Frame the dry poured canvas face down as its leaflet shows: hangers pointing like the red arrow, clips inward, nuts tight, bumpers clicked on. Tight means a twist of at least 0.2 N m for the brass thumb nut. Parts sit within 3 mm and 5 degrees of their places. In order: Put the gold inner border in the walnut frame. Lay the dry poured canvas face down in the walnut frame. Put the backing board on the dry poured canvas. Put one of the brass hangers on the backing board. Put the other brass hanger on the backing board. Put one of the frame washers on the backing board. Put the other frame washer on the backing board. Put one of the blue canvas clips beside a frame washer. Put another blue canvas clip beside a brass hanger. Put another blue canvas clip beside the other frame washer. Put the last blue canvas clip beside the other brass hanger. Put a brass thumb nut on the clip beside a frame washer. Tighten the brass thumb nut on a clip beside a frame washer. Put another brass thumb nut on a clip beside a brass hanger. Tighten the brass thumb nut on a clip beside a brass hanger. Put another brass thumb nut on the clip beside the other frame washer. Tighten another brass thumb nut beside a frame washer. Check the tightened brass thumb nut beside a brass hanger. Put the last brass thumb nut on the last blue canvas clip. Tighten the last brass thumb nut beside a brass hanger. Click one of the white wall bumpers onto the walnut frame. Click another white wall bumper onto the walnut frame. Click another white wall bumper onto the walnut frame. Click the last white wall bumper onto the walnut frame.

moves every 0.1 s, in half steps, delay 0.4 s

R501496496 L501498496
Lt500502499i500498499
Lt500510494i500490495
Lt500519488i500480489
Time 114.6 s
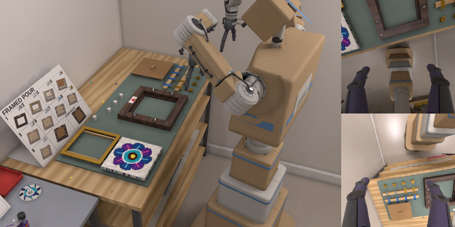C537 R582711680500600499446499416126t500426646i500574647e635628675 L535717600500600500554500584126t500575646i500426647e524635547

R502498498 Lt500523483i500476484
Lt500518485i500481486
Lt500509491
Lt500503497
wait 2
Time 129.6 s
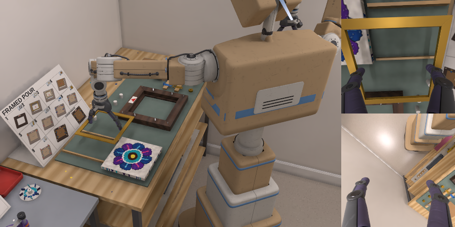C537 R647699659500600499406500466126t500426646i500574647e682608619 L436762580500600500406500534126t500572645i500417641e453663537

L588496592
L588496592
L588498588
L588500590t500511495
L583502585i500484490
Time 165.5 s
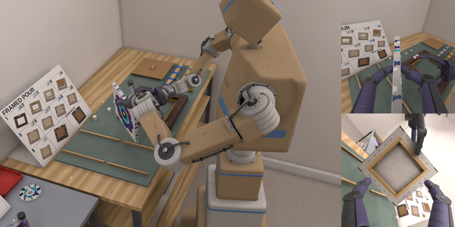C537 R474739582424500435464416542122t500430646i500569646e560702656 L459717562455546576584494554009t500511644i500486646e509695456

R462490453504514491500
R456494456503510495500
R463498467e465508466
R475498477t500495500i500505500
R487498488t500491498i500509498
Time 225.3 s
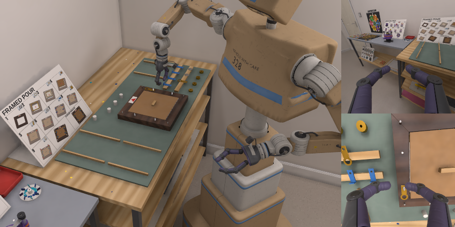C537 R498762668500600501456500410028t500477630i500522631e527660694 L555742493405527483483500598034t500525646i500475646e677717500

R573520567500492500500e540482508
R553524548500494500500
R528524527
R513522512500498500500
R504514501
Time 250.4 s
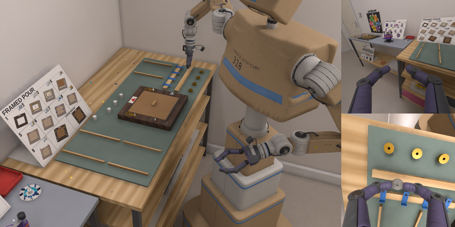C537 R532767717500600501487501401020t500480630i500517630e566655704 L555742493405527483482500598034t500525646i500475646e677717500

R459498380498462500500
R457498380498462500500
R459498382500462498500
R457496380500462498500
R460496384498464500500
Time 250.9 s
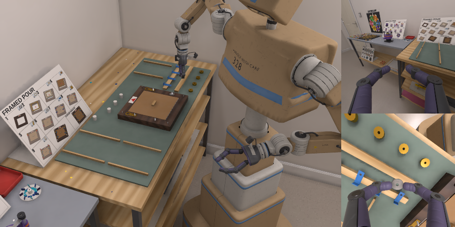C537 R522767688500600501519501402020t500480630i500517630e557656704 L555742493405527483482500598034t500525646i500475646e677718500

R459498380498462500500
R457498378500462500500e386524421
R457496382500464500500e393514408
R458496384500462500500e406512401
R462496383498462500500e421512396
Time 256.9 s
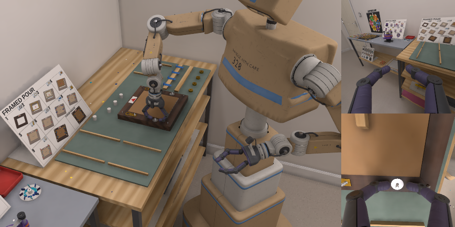C537 R489775600500600500594500465032t500475630i500524631e493671642 L555743493405527483483500598034t500525646i500475646e677717500

R511470553500528500500t500503499i500497498
R516482587500544500500t500506498i500492497
R521492610500556500500t500499501i500502501
R522496616500558500500
R522496616500558500500i500504502
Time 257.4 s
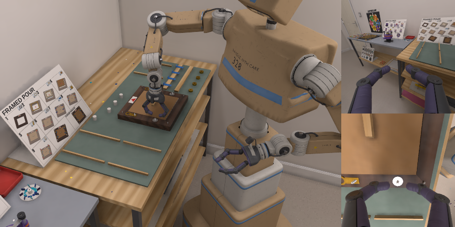C537 R490767603500600500591500459026t500478629i500520630e494667650 L555743493405527483483500598034t500525646i500475646e677717500

R522498616500558500500
R522498616500558500500
R522498616500558500500
R521496614500558500500
R521496614502558500500
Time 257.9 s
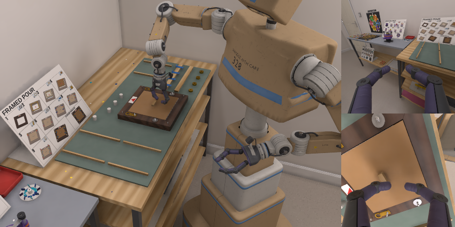C537 R494766630500600500563500423026t500478630i500521630e505666673 L555742493405527483483500598034t500525646i500475646e677717500

R522498616502558500500
R521502614500558500500e577490539
R520508606500554500500e565496527
R517516580500544500500
R510520551502530500500
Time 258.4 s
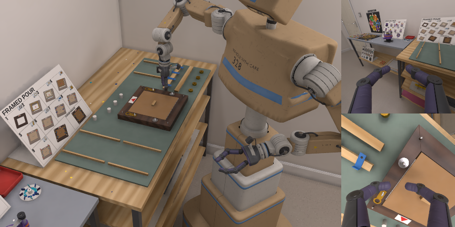C537 R500766664500600500509500400027t500477630i500521630e530661696 L555742493405527483483500598034t500525646i500475646e677717500

R505520525502518500500
R504516507500510502500
R502508502
R502502500
hold
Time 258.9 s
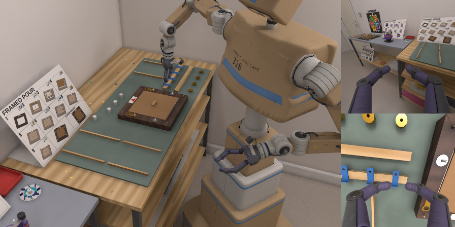C537 R504770686501600500469500405027t500477630i500522630e539661699 L555742493405527483483500598034t500525646i500475646e677718499

R502498498
hold
hold
R502506498
R503516495
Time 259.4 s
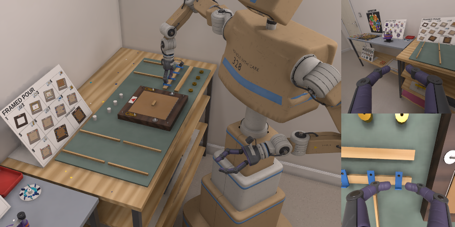C537 R504773686500600500466500406027t500477630i500522630e538661699 L555742493405527483483500598034t500525646i500475646e677718499

R503524495
R503528495502500500500e466502484
R501522496
R502514498500500500500t500506500i500495500
hold
hold
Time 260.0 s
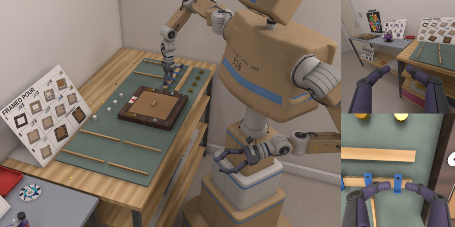C537 R504777686500600500466500406027t500477630i500522630e533662697 L555742493405527483483500598034t500525646i500475646e677718500

Rt500503500i500496500
Ri500496500
Ri500496501
Rt500503501i500496501
Rt500500501i500499501
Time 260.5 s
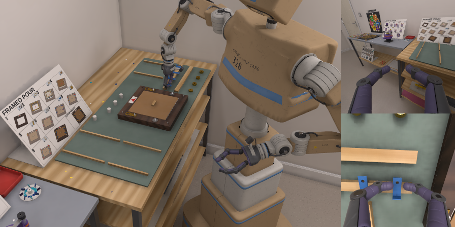C537 R504780685500600500466500406017t500483630i500517630e531662696 L555742493405527483483500598034t500525646i500475646e677717500

Rt500502499i500496498
Rt500502498
R502496500500498500500t500503498i500494497
R502474498500486500500
R502452489500468500500
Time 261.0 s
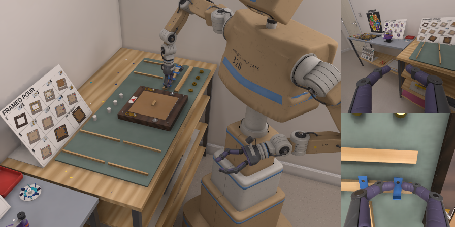C537 R504780685500600500466500406012t500485630i500514631e531662696 L555742493405527483483500598034t500525646i500475646e677717500

R505442466500440500500
R509444443500412500500t500505498i500493497
R509460425500398500500
R509478414502398498500t500506497i500491496
R510492408502396498500
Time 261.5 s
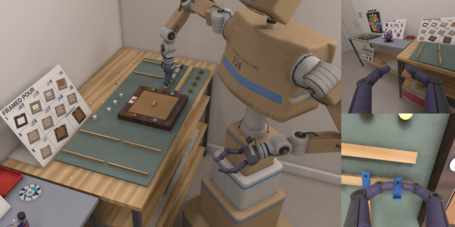C537 R504775685500600500477500403012t500484630i500513630e535661698 L554742493405527483483500598034t500525646i500475646e677717500

R510498410500400498500t500507496i500489494
R511502426500416498500
R509504443498436500500t500508495i500487493
R507504464498458500500
R506504478500474500500t500509495i500486492
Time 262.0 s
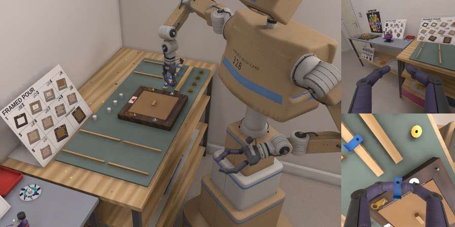C537 R507767663500600501568500427012t500485630i500513631e528661694 L555742493405527483483500598034t500525646i500475646e677717500

R504504489500486500500
R503502495500494500500t500510494i500484491
hold
Rt500512493i500483490
Ri500482489
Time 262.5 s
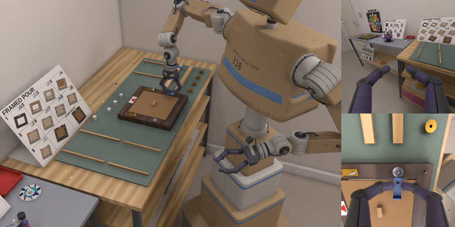C537 R508769652500600500593500463012t500485630i500513631e522664690 L555742493405527483483500598034t500525646i500475646e677717500

hold
Rt500513492i500481488
R503498504t500514491i500480487
R504500509
R506500511
R506500511
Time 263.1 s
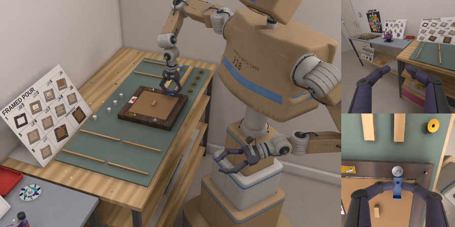C537 R508770651500600500594500466012t500485630i500513631e522664690 L555742493405527483483500598034t500525646i500475646e677717500

R506500509
R506500509
R506500509
R506500507
R504500501
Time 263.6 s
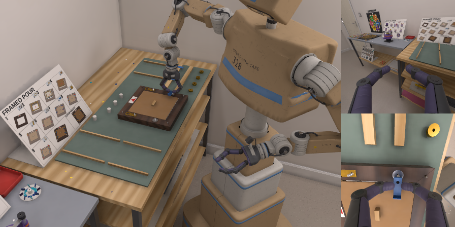C537 R508770654500600500594500466012t500485630i500513631e523664691 L555742493405527483483500598034t500525646i500475646e677717500

R502500498
R502500498
R502502498
R502502500
R502502500
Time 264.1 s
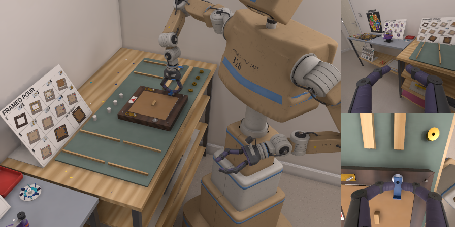C537 R509771656500600500594500466012t500485630i500513631e524663692 L555742493405527483483500598034t500525646i500475646e677717500

R502506500
R502508500
R502508500
R502506500
hold
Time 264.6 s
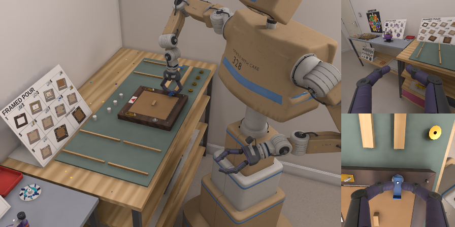C537 R509773655500600500594500466012t500485631i500513631e523664691 L555742493405527483483500598034t500525646i500475646e677717500

hold
Rt500510494i500484491
Rt500504498i500494497
R502496500t500499500i500501500
Rt500497500i500503500
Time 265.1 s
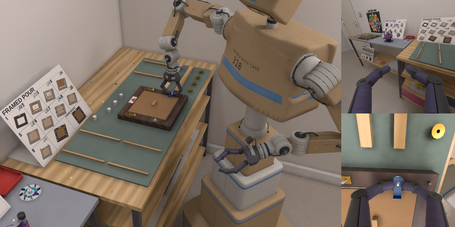C537 R509775655500600500594500466012t500485630i500513631e523665691 L555742493405527483483500598034t500525646i500475646e677717500

Rt500494500i500506500
Rt500496500
hold
hold
Rt500499500i500501500
